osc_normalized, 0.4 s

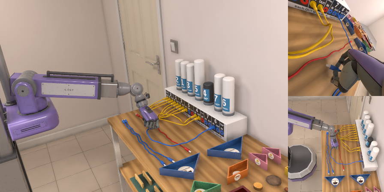R 578 -240 25, -18 7 -98, 38 -92 -14, 0, tips 16 36 106, 19 57 103, 7 32 68, -8 28 63, -17 31 55. Base. Camera 30 -1441 767, 38 85 -38, 89 -44 -11

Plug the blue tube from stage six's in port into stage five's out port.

[0.044, 0.019, 0.198, 0.102, -0.201, -0.133, 1.00, -0.008, 0.000, -0.005, 0.000, 0.000, 0.000, 0.000, 0.010, 0.009, 0.001, 0.005, 0.006, 0.004, 0.000, 0.007, 0.000, 0.000, 0.000]
